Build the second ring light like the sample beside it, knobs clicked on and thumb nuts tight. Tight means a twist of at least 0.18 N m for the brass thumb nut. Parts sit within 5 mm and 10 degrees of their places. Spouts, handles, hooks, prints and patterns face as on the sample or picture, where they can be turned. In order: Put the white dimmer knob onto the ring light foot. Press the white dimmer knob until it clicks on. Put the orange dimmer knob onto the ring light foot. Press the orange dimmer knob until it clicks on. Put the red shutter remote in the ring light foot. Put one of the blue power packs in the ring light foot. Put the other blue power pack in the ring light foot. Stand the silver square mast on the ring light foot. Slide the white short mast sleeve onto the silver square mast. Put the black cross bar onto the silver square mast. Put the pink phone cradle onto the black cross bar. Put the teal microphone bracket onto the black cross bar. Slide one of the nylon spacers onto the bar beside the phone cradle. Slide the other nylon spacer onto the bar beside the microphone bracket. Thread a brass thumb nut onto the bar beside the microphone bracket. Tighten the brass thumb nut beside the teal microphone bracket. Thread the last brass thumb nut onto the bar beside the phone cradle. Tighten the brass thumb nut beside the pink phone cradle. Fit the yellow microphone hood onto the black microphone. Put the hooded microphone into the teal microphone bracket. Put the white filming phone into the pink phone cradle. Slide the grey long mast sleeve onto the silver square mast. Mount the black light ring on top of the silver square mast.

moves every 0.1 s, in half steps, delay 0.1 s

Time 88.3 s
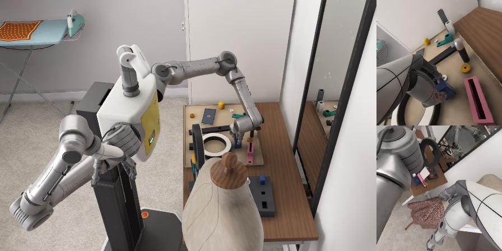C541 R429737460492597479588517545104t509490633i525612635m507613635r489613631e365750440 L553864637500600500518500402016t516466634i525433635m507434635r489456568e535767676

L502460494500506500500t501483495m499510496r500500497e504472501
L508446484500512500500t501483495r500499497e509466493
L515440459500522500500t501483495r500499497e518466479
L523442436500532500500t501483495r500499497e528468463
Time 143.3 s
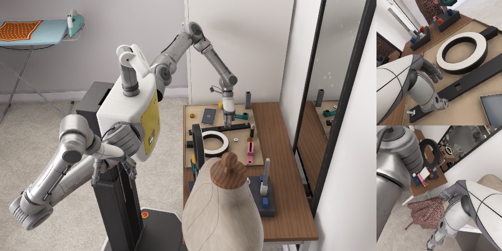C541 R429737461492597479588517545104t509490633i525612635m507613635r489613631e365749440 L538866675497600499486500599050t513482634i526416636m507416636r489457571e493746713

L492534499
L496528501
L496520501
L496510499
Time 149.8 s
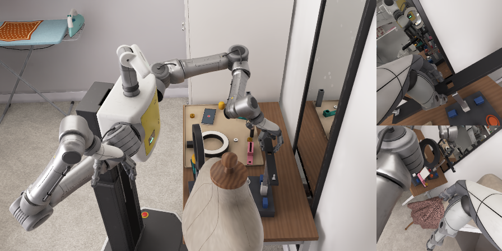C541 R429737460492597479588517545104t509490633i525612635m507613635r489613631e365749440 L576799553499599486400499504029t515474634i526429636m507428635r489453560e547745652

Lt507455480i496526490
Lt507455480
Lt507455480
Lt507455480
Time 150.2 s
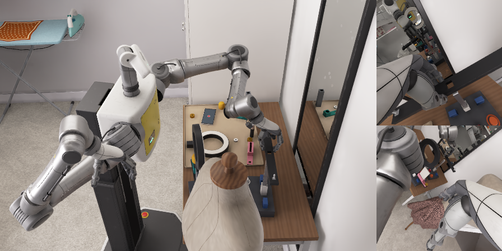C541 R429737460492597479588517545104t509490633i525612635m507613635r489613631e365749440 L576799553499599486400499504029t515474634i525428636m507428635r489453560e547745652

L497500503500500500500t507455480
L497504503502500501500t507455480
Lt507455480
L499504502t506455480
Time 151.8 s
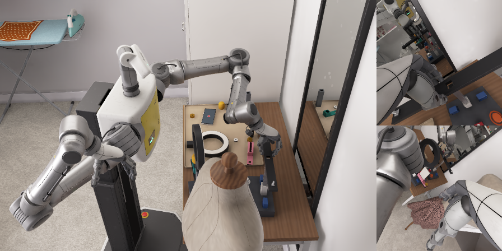C541 R429737460492597479588517545104t509490633i525612635m507613635r489613631e365749440 L576807554498600492400498503029t515474634i525428636m507428635r489453560e548749648

L497508503t506455481
L499508504t506455480
L499506502t506455480
L499504502t506455480
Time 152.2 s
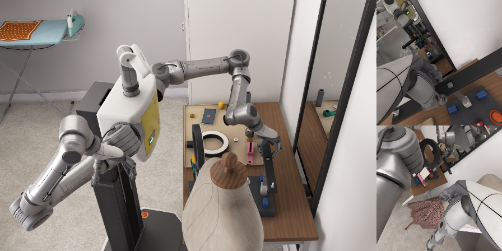C541 R429737460492597479588517545104t509490633i525612635m507613635r489613631e365749440 L576809554498600492400498503029t515474634i525428636m507428635r489453560e548750648

L499502504t506455480
L497500503t506455480
Lt505455480
Lt505455481
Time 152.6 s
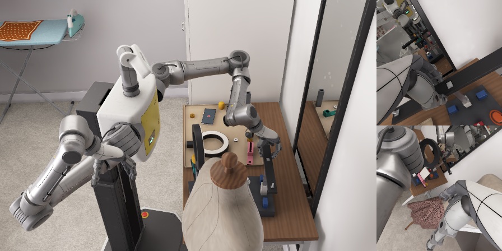C541 R429737460492597479588517545104t509490633i525612635m507613635r489613631e365749440 L575810554498600492400499503029t515474634i525428636m507428635r489453560e548751648

L499498502t505455481
Lt505455480
L499504504t505455480
L499514504t505455481
L497532503t505455481
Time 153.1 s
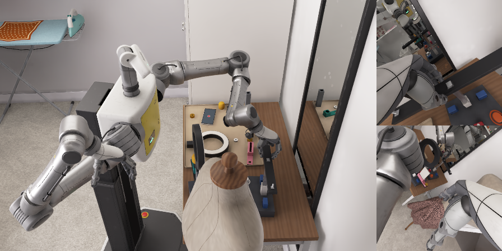C541 R429737460492597479588517545104t509490633i525612635m507613635r489613631e365749440 L576812554498600492400498503029t515474634i525428636m507428635r489453560e548752648

L497550501t505455481e500532494
L499564502498500499500t505455480e499540491
L499570502t505455480e497544497
L499572504t505455481e496548494
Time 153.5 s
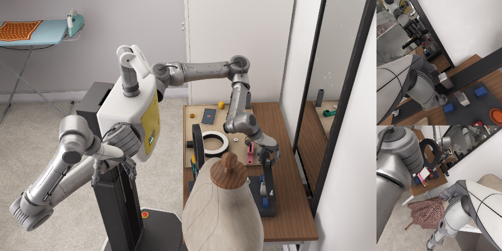C541 R429737460492597479588517545104t509490633i525612635m507613635r489613631e365749440 L576825553498600492400499503029t515474634i525428636m507428635r489453560e548760648

L497572503498498499500t505455481e494552492
L497570503t505455481e494548494
L499568502t505455481e493548491
L499558502t505455481e493538495
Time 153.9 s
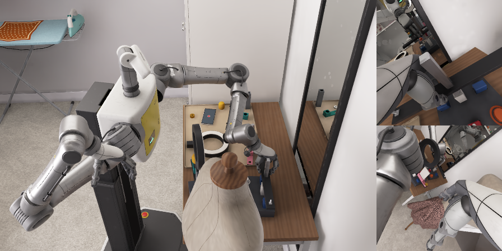C541 R429737460492597479588517545104t509490633i525612635m507613635r489613631e365750440 L576840553498600491400499503029t515474634i525428636m507428635r489453560e547770646

L499544504t505455481e494530494
L497528503t505455481e495522496
L497518503t505455481e497514497
L497510501t505455481
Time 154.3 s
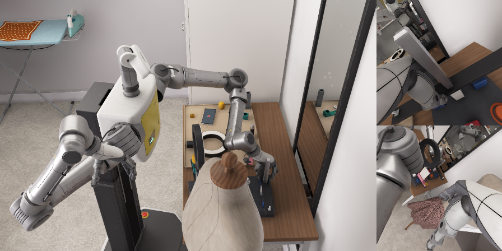C541 R429737460492597479588517545104t509490633i525612635m507613635r489613631e365749440 L576848554498600491400499502029t515474634i525428636m507428635r489453560e546775645

L499502502t504455481
Lt504455481
Lt504455481
Lt504455481
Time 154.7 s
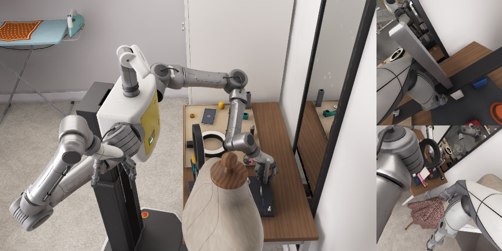C541 R429737460492597479588517545104t509490633i525612635m507613635r489613631e365749440 L576848553499600491400499503029t515474634i525429636m507428635r489453560e546775645

Lt501476493i499514496m499510496
L499500502500502500500t500499500i500501500m500501500
Lt500501500i500499500m500499500
L497500503500500500500
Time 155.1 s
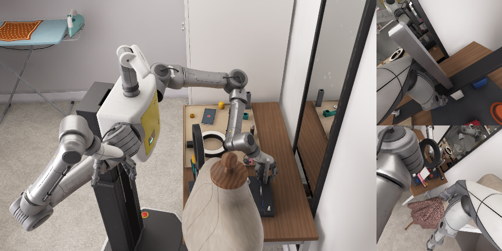C541 R429737460492597479588517545104t509490633i525612635m507613635r489613631e365749440 L576848553499600491400499503033t514477635i525427636m507427635r489453560e546775645

Lt500499500i500499500m500499500
Lt500500499i499499500m500499500
L499498502t499504499i499495500m500495500
Lt499506500i500492500m500491500r500502505
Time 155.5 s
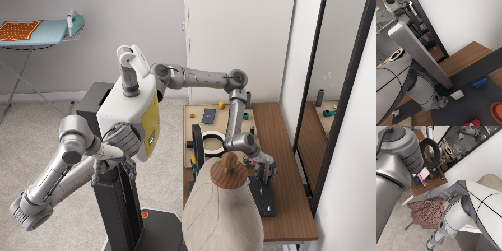C541 R429737460492597479588517545104t509490633i525612635m507613635r489613631e365749440 L576848554498600491400499503037t514478634i525425636m507425635r489453560e546775645

Lt499505500i501493500m500492500
Lt500501500m500497500r500501506
Lr500501506
Lr500501505
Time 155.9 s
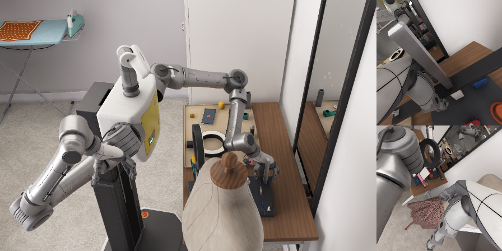C541 R429737460492597479588517545104t509490633i525612635m507613635r489613631e365749440 L576848553498600491400499503048t513482634i526418636m507418635r489455568e546775645

Lt500499500r500501503
L499494504
L501486509
L504470518r500500501
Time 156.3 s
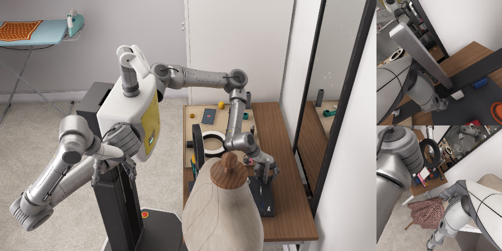C541 R429737460492597479588517545104t509490633i525612635m507613635r489613631e365749440 L576847554499600491400499503047t513481634i526418636m507418635r489456571e546774646

L508452531
L509438546e499448546
L509426558
L505422570t500498500i500502499m500501500
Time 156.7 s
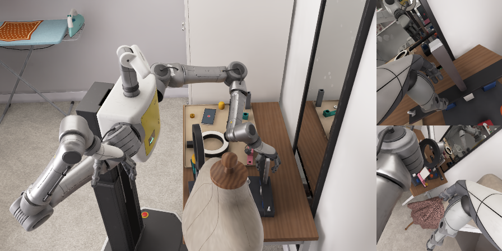C541 R429737460492597479588517545104t509490633i525612635m507613635r489613631e365750440 L578835563499600491400499503047t513481634i526418636m507418635r489456571e545765655

L500424577t500494499i500504499m500503499r500500499
L497430580t500499500i500501500m500501500r500501500e471440575
L495432581e465438575
L493434585e458440576
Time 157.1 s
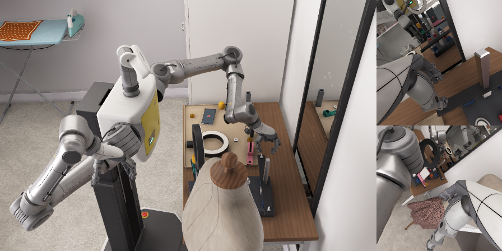C541 R429737460492597479588517545104t509490633i525612635m507613635r489613631e365749440 L578820579499600491400499503043t514479634i526420635m507419635r489457571e539753671

L491436586i500499500e451446574
L491440580r500499500e449448567
L492448569e452454557
L496460554e461466544
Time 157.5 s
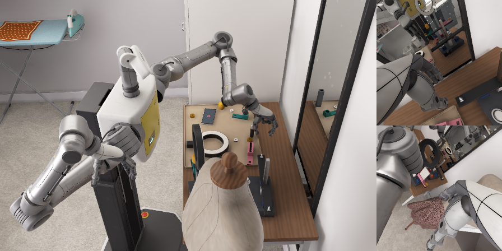C541 R429737461492597479588517545104t509490633i525612635m507613635r489613631e365750440 L576808595499600491400499503044t514479634i526419635m507419635r489456571e528742686

L496474537e474476527
L497488520
hold
hold
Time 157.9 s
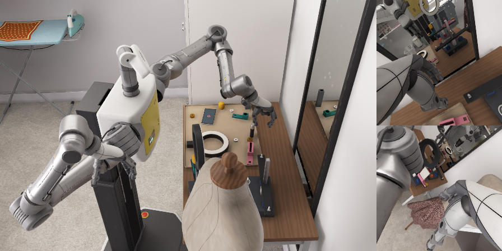C541 R429737461492597479588517545104t509490633i525612635m507613635r489613631e365749440 L576804600499600491400499503044t514479634i526419635m507419635r489456571e524739690

L497498501
hold
hold
L498504499
L499512497500504500500e503520497
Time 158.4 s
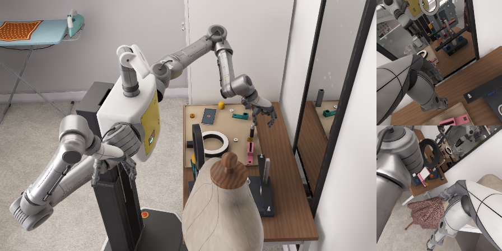C541 R429737460492597479588517545104t509490633i525612635m507613635r489613631e365749440 L576804600499600491400499503044t514479634i526419635m507419635r489456571e524739690

L500522494500508500500e504534501
L500530494500510500500e503546503
L500536494501510498500e504556501
L498546493499512497500e499570502
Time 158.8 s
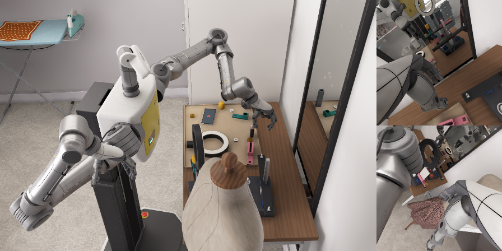C541 R429737460492597479588517545104t509490633i525612635m507613635r489613631e365749440 L576810598498600492400499509044t514479634i526419635m507419635r489456571e525748690

L499552496499512497500e491582507
L498558499498512499500e485592507
L498562506499512497500e476598508
L497568514499510497500e467600510
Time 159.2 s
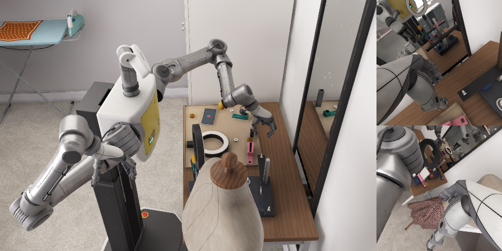C541 R429737460492597479588517545104t509490633i525612635m507613635r489613631e365749440 L576821597498600491402499518044t514479634i526419635m507419635r489456571e522766691

L496570524499506497500e456602512
L492572535501502496500e445604512
L488572545e436596513
L488570553503498497500e430588513
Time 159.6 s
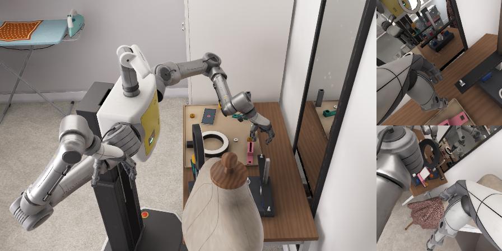C541 R429737460492597479588517545104t509490633i525612635m507613635r489613631e365749440 L576836603499600492402501522044t514479634i526419635m507419635r489456571e511786694

L486566559505496498500e426582512
L482564562507494498500e425572509
L481558561507494498500e430558507
L480548557507494498500e436546507
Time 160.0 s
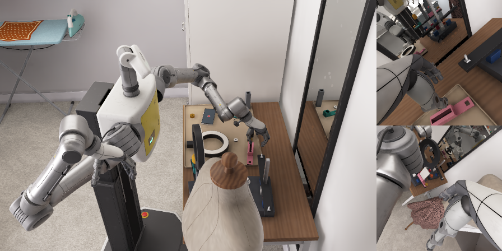C541 R429737461492597479588517545104t509490633i525612635m507613635r489613631e365749440 L573850615500600495402501519044t514479634i526419635m507419635r489456571e496801697

L482540551506496500500e447536505
L484530539506496500500e461526503
L489518526e477514500
L493508513502498501500e487508500
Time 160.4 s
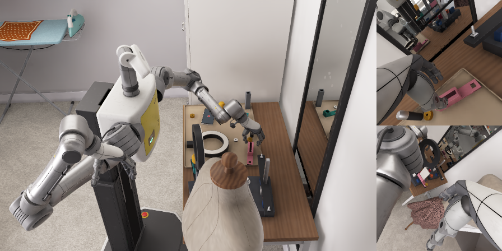C541 R429737461492597479588517545104t509490633i525612635m507613635r489613631e365749440 L569858625500600499401500516044t514479634i526419635m507419635r489456571e487807698

hold
hold
hold
hold
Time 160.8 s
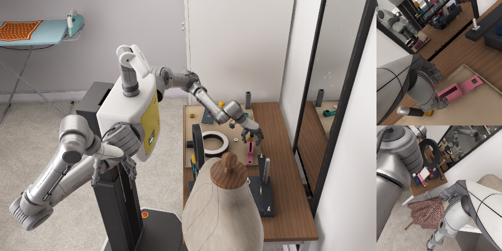C541 R429737461492597479588517545104t509490633i525612635m507613635r489613631e365749440 L569859626500600500401500515044t514479634i526419635m507419635r489456571e486807698

hold
hold
L498498499
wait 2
L498500499
L499506497
L498514493
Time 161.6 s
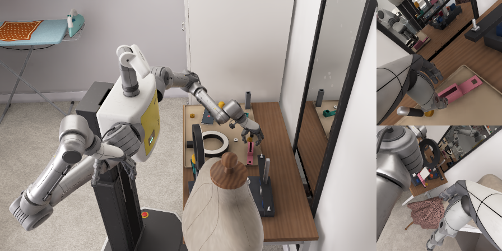C541 R429737461492597479588517545104t509490633i525612635m507613635r489613631e365749440 L569859625500600500401500515044t514479634i526419635m507419635r489456571e486808697

L496526488
L495536483
L496540488
L498536495501500498500
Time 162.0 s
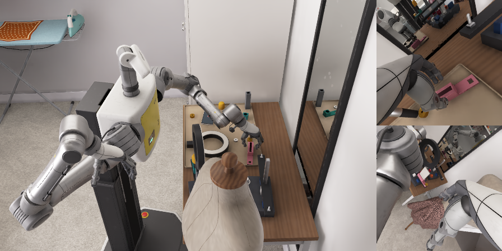C541 R429737460492597479588517545104t509490633i525612635m507613635r489613631e365749440 L569865623500600500401500515044t514479634i526419635m507419635r489456571e485813694

L498528499
L497520501
L499512502
hold
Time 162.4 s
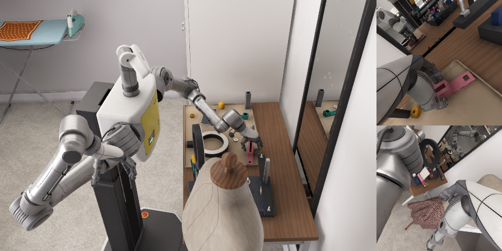C541 R429737461492597479588517545104t509490633i525612635m507613635r489613631e365749440 L569871622500600500401500515044t514479634i526419635m507419635r489456571e484815692

hold
hold
Lt500497500i500504500m500503500
Lt501496500i500505500m500505500
L497498501t501496500i500505500
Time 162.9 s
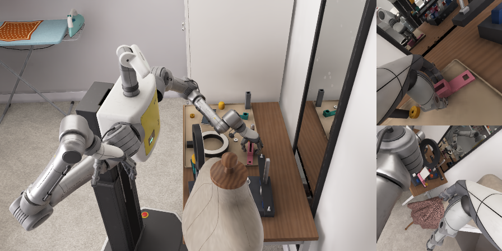C541 R429737460492597479588517545104t509490633i525612635m507613635r489613631e365749440 L569871622500600500401500515041t514478634i526421635m507421635r489456571e484815692

Lt501496500i500505500m500505500
Li500505500m500505500
Lt500497500i500505500m500505500
Lt500497500i500505500m500505500
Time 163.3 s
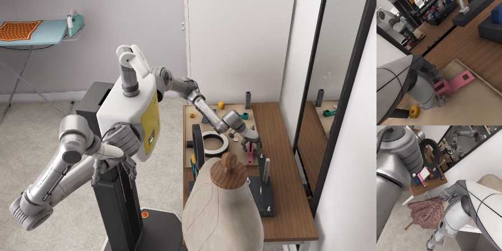C541 R429737460492597479588517545104t509490633i525612635m507613635r489613631e365749440 L569871622500600500401500515030t515473634i526428636m507428635r489456571e484815692

Lt501497500i500506500m500505500
Li500502499m500501499
Lt501487497i499505498m499504498r500500497
Lt502478494i498508497m499508496
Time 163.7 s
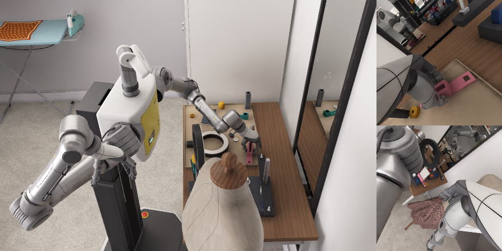C541 R429737460492597479588517545104t509490633i525612635m507613635r489613631e365749440 L569871622500600500401500515027t515473634i526431635m507430635r489456571e484815692

Lt502477493i498510497m499510496r500500497
L497492501t502478494i498512497m500511496r500500497
L497482501t502478493r500500497
L498472499500504500500t502478493r500500497
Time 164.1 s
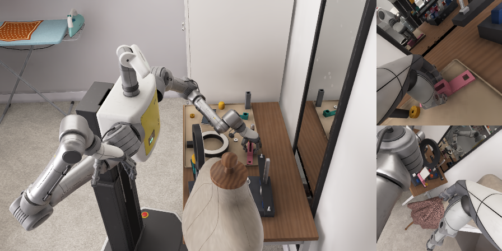C541 R429737460492597479588517545104t509490633i525612635m507613635r489613631e365749440 L569870622500600500401500515024t515471634i525431636m507430635r489456567e484815692

L495464496500512500500t502478493r500499497
L487462489500522500500t501478493i499512496r500499497
L479464482500532500500t501478494r500499497
L473470474500536500500t501478494r500499497e516454527
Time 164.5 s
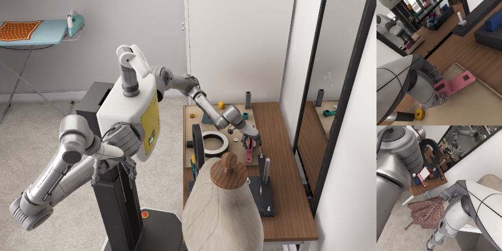C541 R429737461492597479588517545104t509490633i525612635m507613635r489613631e365749440 L567864621501600500404501526024t515471634i526431636m507430635r489455563e486808697

L470476472499538502500t501478493e517456523
L470480472499538502500t501478493r500499499e516460521
L470484472497538501500t501477493
L471486473498540499500t501478493
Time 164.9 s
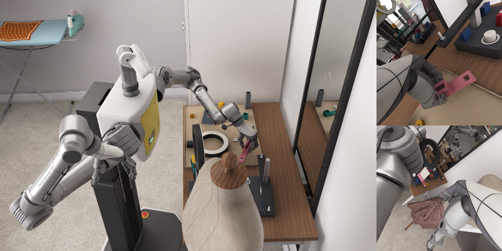C541 R429737461492597479588517545104t509490633i525612635m507613635r489613631e365749440 L561859615500600500414500552024t515471634i526431635m507431635r489454560e490800701

L473488475498540499500t501478493
L473488475499540502500t501478493
L473488474499538502500t501478493
L475488474498538499500t501478493
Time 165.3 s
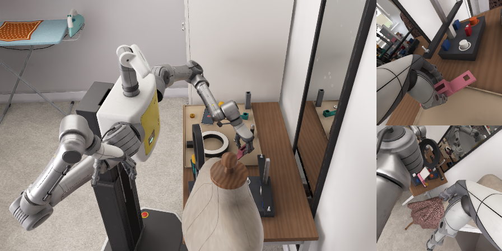C541 R429737461492597479588517545104t509490633i525612635m507613635r489613631e365749440 L556857609500600500433500574024t515471634i526431635m507431635r489454560e494793702

L477488475498540499500t501478493
L477486475499540502500t501478493
L479484476499538502500t501478493
L481484476499538502500t501478493
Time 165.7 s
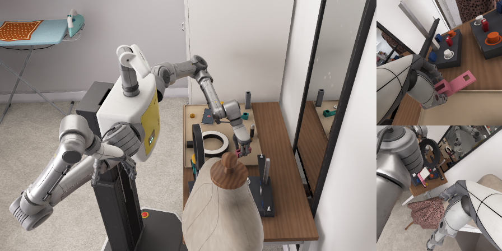C541 R429737461492597479588517545104t509490633i525612635m507613635r489613631e365749440 L551855603500600500456500590024t515471634i526431635m507431635r489454560e501785702

L485482478500540500500t501478493
L487480476498540499500t501478493
L487478476497538501500t501478493
L489476477499538502500t501478493
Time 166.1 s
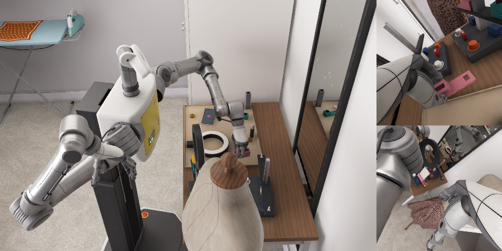C541 R429737461492597479588517545104t509490633i525612635m507613635r489613631e365749440 L548851598500600499483501599024t515471634i526431635m507431635r489454560e509778699

L493476476499540502500t501478493
L497474478499540502500t501478493
L499472478500538500500t501478493
L501472479500538500500t501478493
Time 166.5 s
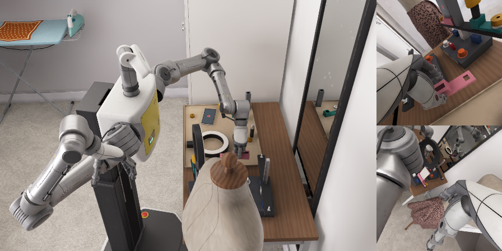C541 R429737460492597479588517545104t509490633i525612635m507613635r489613631e365749440 L547847594499600499511501599024t515471634i526431635m507431635r489454560e517772694

L505474480500540500500t501478493
L509474482499540502500t501478493
L511474481499538502500t501478493
L516474480500538500500t501478493
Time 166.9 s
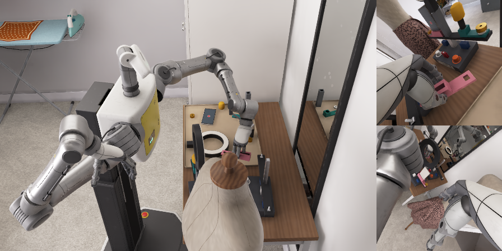C541 R429737460492597479588517545104t509490633i525612635m507613635r489613631e365749440 L548842590499600499539502592024t515471634i526431635m507431635r489454560e525771687

L517476481500538500500t501478493
L517478481500538500500t501478493
L519480481500538500500t501478493
L521480482500538500500t501478493
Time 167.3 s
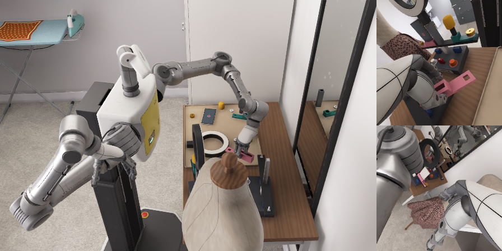C541 R429737460492597479588517545104t509490633i525612635m507613635r489613631e365749440 L552837585498600498563502578024t515471634i526431635m507431635r489454560e533771677

L523482483500538500500t501478493
L525482483500538500500t501478493
L527484484500538500500t501478493
L528484482501538498500t501478493e533490435
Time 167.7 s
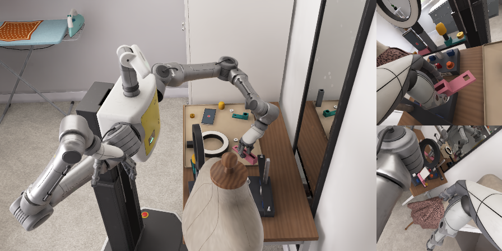C541 R429737460492597479588517545104t509490633i525612635m507613635r489613631e365749440 L557834581498600498582503557024t515471634i526431635m507431635r489454560e539771666

L529484483503540499500t501478493
L531484483501540498500t501478493
L534484482500538500500t501478493
L536486481500538500500t501478493
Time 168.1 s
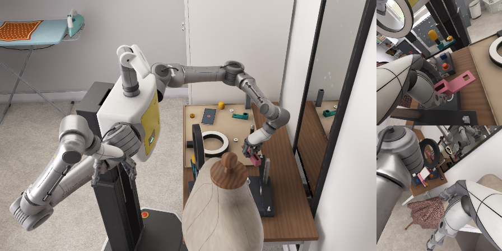C541 R429737460492597479588517545104t509490633i525612635m507613635r489613631e365750440 L564831577498600499595502531024t515471634i526431635m507431635r489454560e545769652

L537488479501538498500t501478493
L537494479501536498500t501478493
L536498481501532498500t501478493e516486425
L529508485501524498500t501478493e511482438
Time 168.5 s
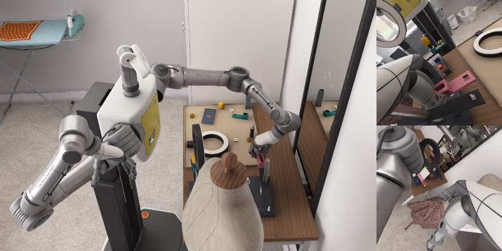C541 R429737460492597479588517545104t509490633i525612635m507613635r489613631e365750440 L572829573497600499600503504024t515471634i526431635m507431635r489454560e549768636

L518514491501514498500t501478493e506486458
L507514498t501478493e504494476
L503506503t501478493
Lt501478493
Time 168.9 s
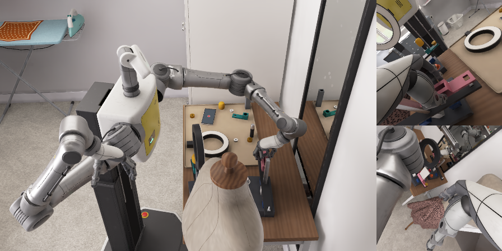C541 R429737460492597479588517545104t509490633i525612635m507613635r489613631e365750440 L576832571497600500600503495024t515471634i526431635m507431635r489454560e550766631

Lt501478493
L497498501t501478493
L497500501t501478493
L497502501t501478493
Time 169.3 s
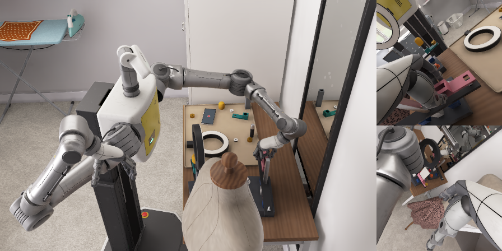C541 R429737460492597479588517545104t509490633i525612635m507613635r489613631e365750440 L576832570498600500600502496024t515471634i526431635m507431635r489454560e550766631

L496504501498498499500t501478493
L495504502t501478493
L495506502498498499500t501478493
L496508501500498500500t501478493
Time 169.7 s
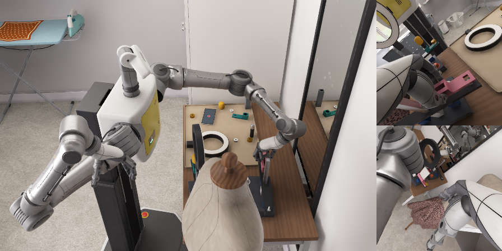C541 R429737460492597479588517545104t509490633i525612635m507613635r489613631e365750440 L576834570498600499600502497024t515471634i526431635m507431635r489454560e550767632

L497510501500498500500t501478493
L497510501t501478493
L497508503t501478493
L499508504t501478493
